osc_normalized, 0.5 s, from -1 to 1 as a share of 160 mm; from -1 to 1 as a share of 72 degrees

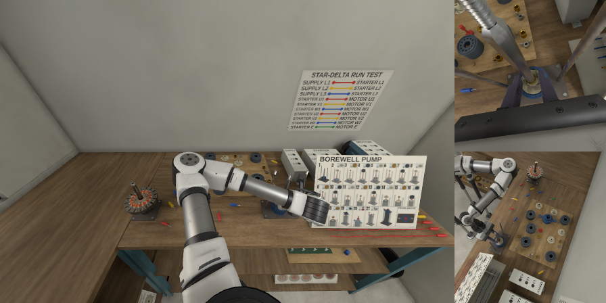R 693 -111 89, 66 18 -73, 25 -97 -1, 31. Base. Camera 255 21 624, 78 19 -59, 24 -97 0

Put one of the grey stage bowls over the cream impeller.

[-0.340, -0.075, 0.543, 0.000, 0.000, 0.000, 0.44, 0.000, 0.000, 0.000]
